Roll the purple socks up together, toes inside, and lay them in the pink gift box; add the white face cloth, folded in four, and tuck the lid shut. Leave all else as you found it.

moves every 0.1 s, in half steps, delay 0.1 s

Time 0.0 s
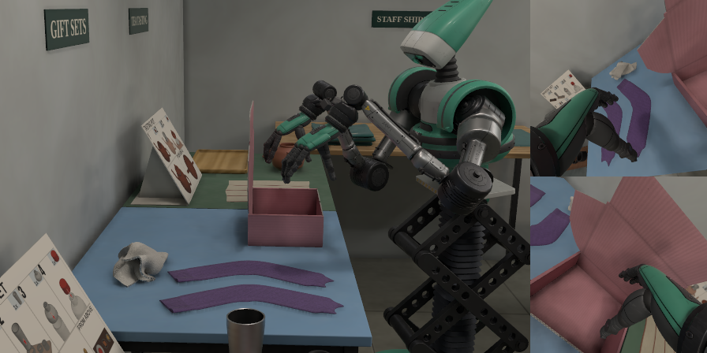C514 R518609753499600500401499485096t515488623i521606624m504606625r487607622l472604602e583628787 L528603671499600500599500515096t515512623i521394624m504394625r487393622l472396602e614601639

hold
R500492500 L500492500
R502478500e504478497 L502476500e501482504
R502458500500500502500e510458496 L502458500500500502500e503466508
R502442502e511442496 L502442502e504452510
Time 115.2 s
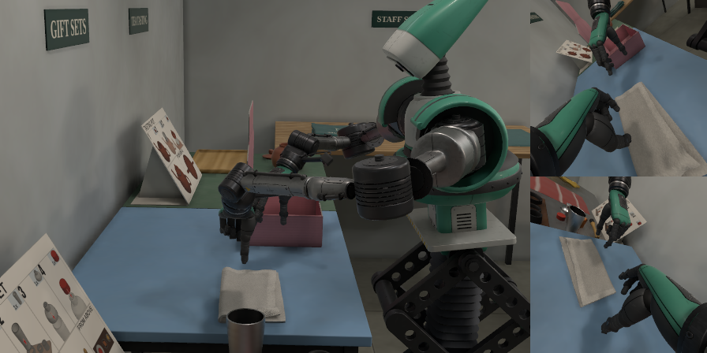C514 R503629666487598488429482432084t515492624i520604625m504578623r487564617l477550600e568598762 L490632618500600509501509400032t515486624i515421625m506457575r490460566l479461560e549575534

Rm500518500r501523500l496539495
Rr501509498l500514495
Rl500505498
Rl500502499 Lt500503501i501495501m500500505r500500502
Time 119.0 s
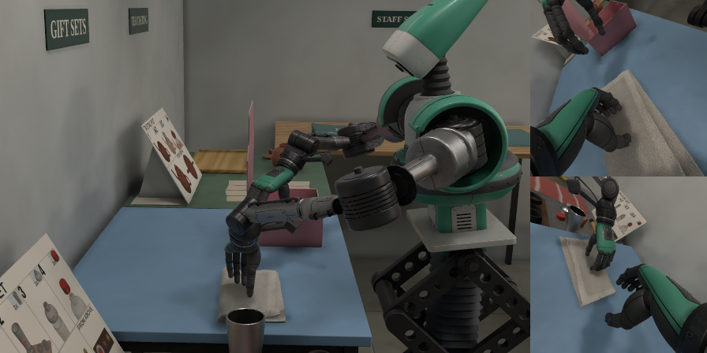C514 R503629666487598488429482432060t515510624i520585625m504584625r487585622l473587609e568598762 L493655625500600500503500400049t515485624i521421626m504421625r487420622l473418609e544581540

L500510500
Li500499500m500499500
Lt500495500i500505500m500505500r500505500l500504500
L500504498
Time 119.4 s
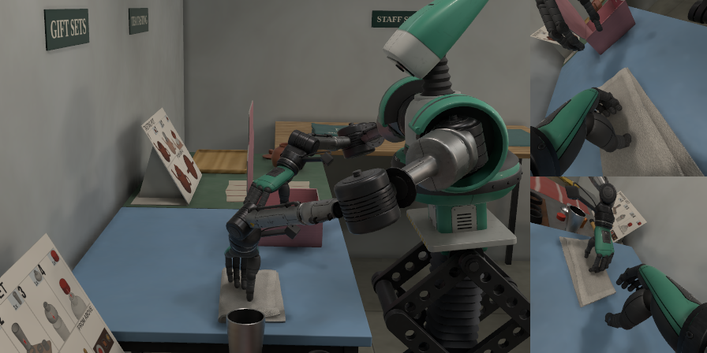C514 R503629666487598488429482432060t515510624i520585625m504584625r487585622l473587609e568598762 L493657625499600501503501400049t515486624i521422625m504421625r487420622l473418609e544583541

L500504498498500498500i500505500r500505500l500504500
Lt500496500i500505500m500505500r500505500l500504500
L502506498t499496500i500506500m500505500r500505500l500504500
Lt500496500r500505500l500504500
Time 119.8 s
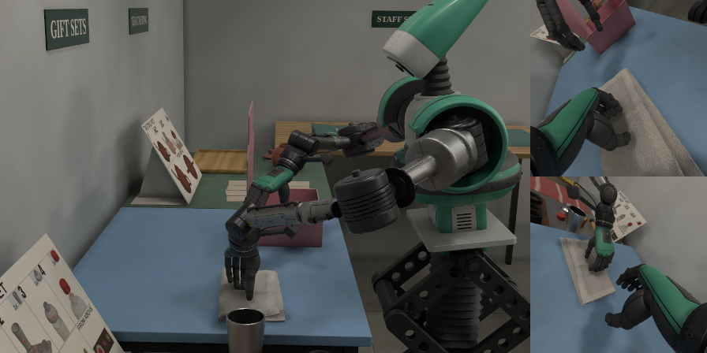C514 R503629666487598488429482432060t515510624i520585625m504584625r487585622l473587609e568598762 L493657625500600500503500400041t515482624i521426626m504426625r487426622l472423609e543583541

Lt500495500i500506500m500505500r500505500l500505500
L502504498t500495500i500506500m500504500r500505500l500505500
Lt500495500i500506500m500504501r500505500l500505500
L502506498t500494500i500506500m500504501r500505500l500505500
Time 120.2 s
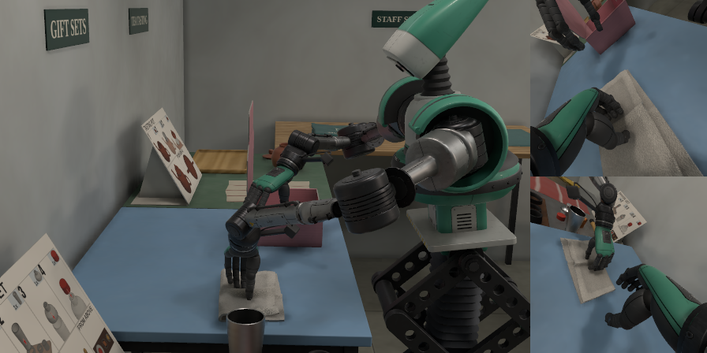C514 R503629666487598488429482432060t515510624i520585625m504584625r487585622l473587609e568598762 L493657625500600500503500400031t515479625i521432626m504432625r487432622l472430609e544583541

Lt500494500i500507500m500505500r500505500l500505500
Lt500494500i500507500m500506500r500505500l500505500
Lt500494500i500507500m500505500r500505500l500506500
L502504498t500493499i500508499m500505500r500506500l500506500
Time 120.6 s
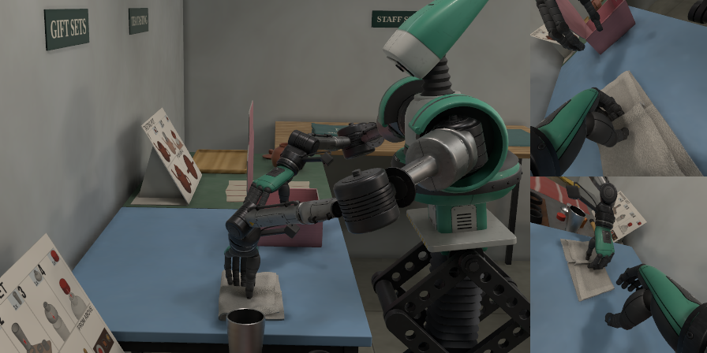C514 R503629666487598488429482432060t515510624i520585625m504584625r487585622l473587609e568598762 L493657625499600500503500400020t515473625i521439626m504438625r487439622l472436609e544583541

Lt500493499i500508499m500506500r500506500l500506500
L502506498t500492499i500508499m500506500r500506500l501506500
Lt500497500i500508499m500506500r500506500l501506500
Lt500497499i500503499m500506499r500506500l500506500
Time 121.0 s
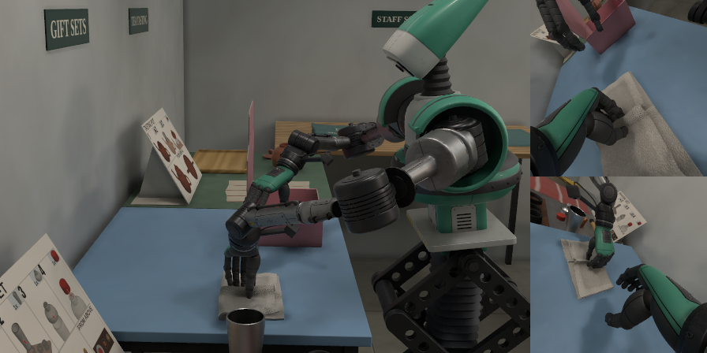C514 R503629666487598488429482432060t515510624i520585625m504584625r487585622l473587609e568598762 L493657625500600500503500400012t515471625i521445626m504444626r487445622l472443609e544582541

Lm500507499r500506499l500506500
L501506496m500507499
Lt501493499m500504499
Lt501487497i500505498m500502498
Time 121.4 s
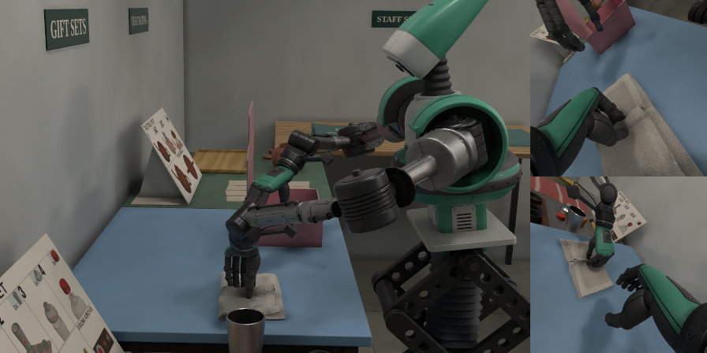C514 R503629666487598488429482432060t515510624i520585625m504584625r487585622l473587609e568598762 L493657625500600500503500400010t514474625i521450625m504449626r487452622l472450610e543582541

Lt502481495i499508497m500503497
Lt502477494i499509496m501504497
L500504498
hold
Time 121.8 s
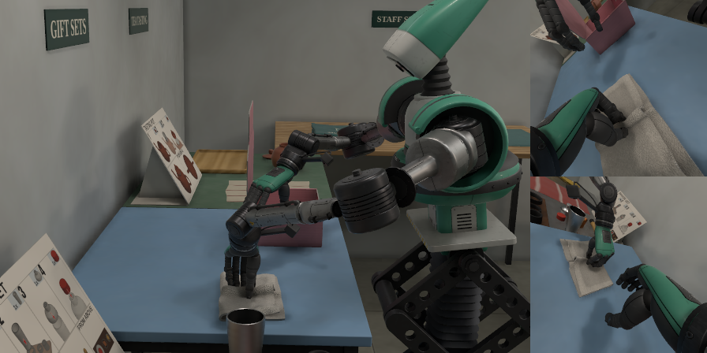C514 R503629666487598488429482432060t515510624i520585625m504584625r487585622l473587609e568598762 L493657625500600500503500400007t514473625i521452625m504449625r487453621l472451610e544582541

hold
Lm500504498
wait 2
L500474498
L500444498
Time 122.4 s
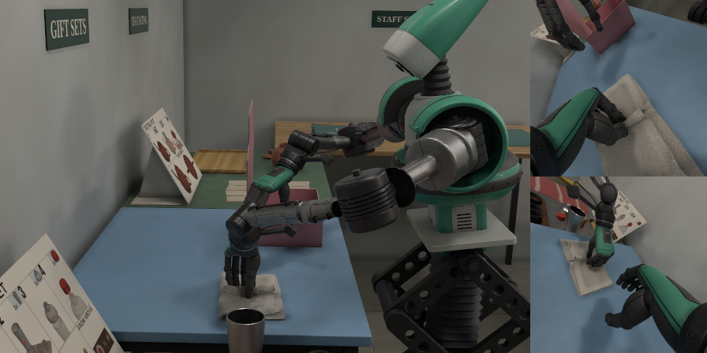C514 R503629666487598488429482432060t515510624i520585625m504584625r487585622l473587609e568598762 L493657625500600500503500400006t514472625i521453624m504449625r487453621l472451610e544582541

L498420500502500500500i499508497
L502418502
L500412502504500499500e504466489
L503410506506502499500m500505498
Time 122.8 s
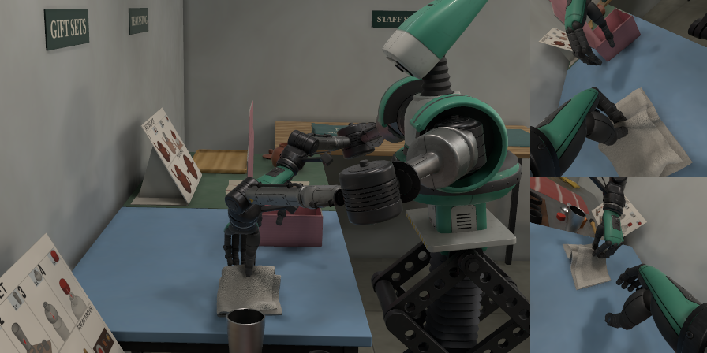C514 R503629666487598488429482432060t515510624i520585625m504584625r487585622l473587609e568598762 L493642625500600500503500400006t514471625i520452625m504449625r487453621l472451610e545578539

L504400513510502498500
L509400519514502500500
L509430517512502500500
hold
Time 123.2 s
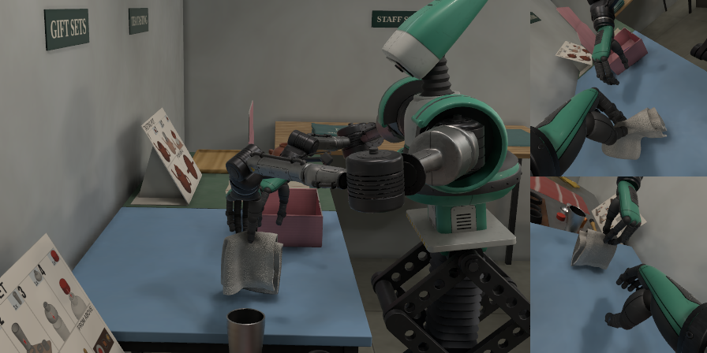C514 R503629666487598488429482432060t515510624i520585625m504584625r487585622l473587609e568598762 L494623628500600508502508400006t514471625i520451625m504449625r487453621l472451610e546572537

hold
hold
hold
hold
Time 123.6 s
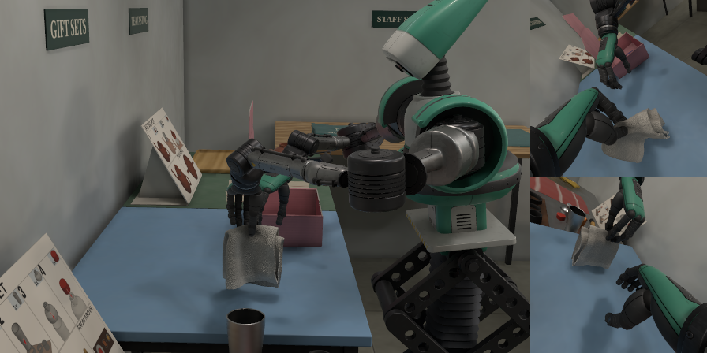C514 R503629666487598488429483432060t515510624i520585625m504584625r487585622l473587609e568598762 L494621628500600509502509400006t514471625i520451625m504449625r487453621l472451610e547572536

L500500500
hold
hold
R500498500
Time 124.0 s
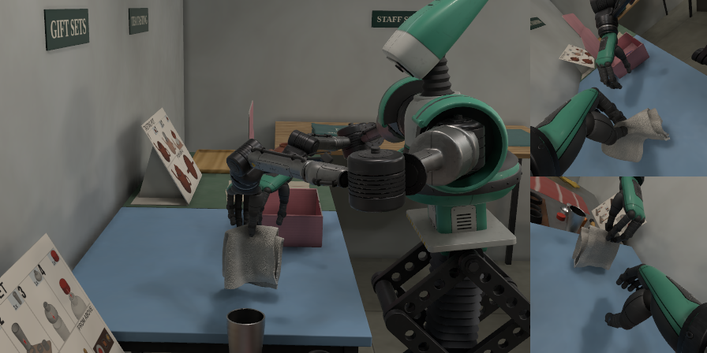C514 R503629666487598488429482432060t515510624i520585625m504584625r487585622l473587609e568598762 L494621628500600509502509400006t514471625i520451625m504449625r487453621l472451610e547572536

R500490500e502492500 L500490500e502506502
R500474500500500502500e505484495 L502474500e507514505
R502456500e511474492 L502456500e510512508
R502446500e510470490 L502446500e510506512
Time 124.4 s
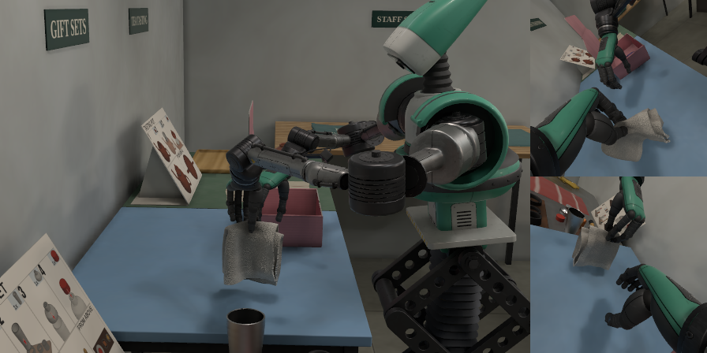C514 R503626666487598488429482432060t515510624i520585625m504584625r487585622l473587609e568596761 L494618628500600509502509400006t514471625i520451625m504449625r487453621l472451610e547573537

R502444500e508466488 L502444502e509498515
R500452500e508466490 L500452502e509490515
R500458500e509464492 L500458500e509484515
R500460500e509464492 L498460500e509484515
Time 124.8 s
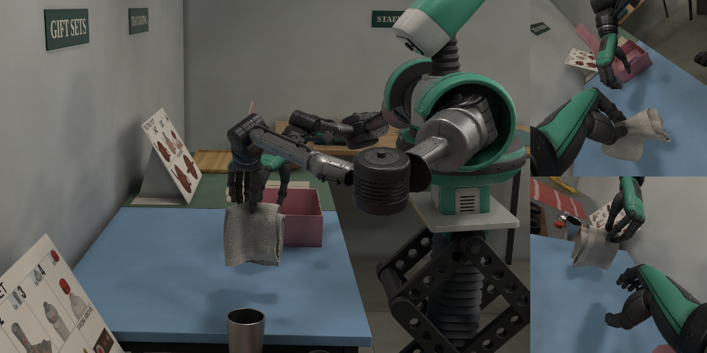C514 R503615666487598488429482432060t515510624i520585625m504584625r487585622l473587609e570590759 L494607628500600509502509400006t514471625i520451625m504449625r487453621l472451610e549573539

R500456500e508466490 L500458502e507486517
R500458500e508468490 L500460500498502500500e507490519
R500468500e510470490 L500468500e509492519
R500484500e511480492 L500484500e509504519
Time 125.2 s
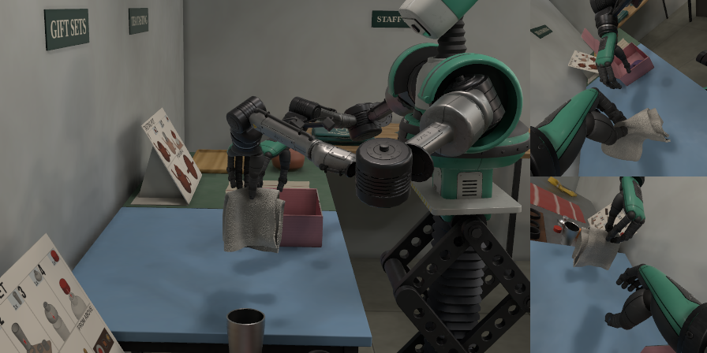C514 R503607666487598488429482432060t515510624i520585625m504584625r487585622l473587609e572583758 L494599628500600509501509400006t514471625i520451625m504449625r487453621l472451610e550570542

R500498500500500498500e507494495 Le506510511
hold
hold
hold
